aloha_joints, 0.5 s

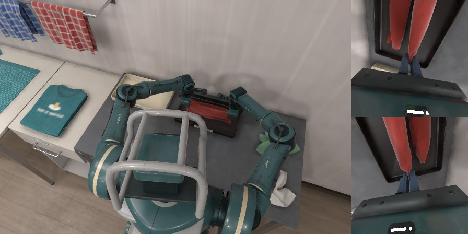R joints 94 19 -113 65 -84 67 -45, 602 -136 94, 14 -1 -99, 99 1 14, 5. L joints 92 17 -109 64 94 -68 -42, 600 109 95, 15 0 -99, -99 -2 -15, 7. Torso joints 448. Base. Camera -141 -106 1122, 52 20 -83, 33 -94 -3
[1.613, 0.295, -1.910, 1.118, 1.646, -1.193, -0.726, 0.06, 1.642, 0.337, -1.972, 1.135, -1.458, 1.165, -0.792, 0.05, 0.448, 0.000, 0.000, 0.000]

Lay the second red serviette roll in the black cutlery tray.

[1.558, 0.255, -1.909, 1.017, 1.617, -1.144, -0.768, 0.05, 1.591, 0.300, -1.978, 1.046, -1.486, 1.111, -0.822, 0.03, 0.448, 0.000, 0.000, 0.000]
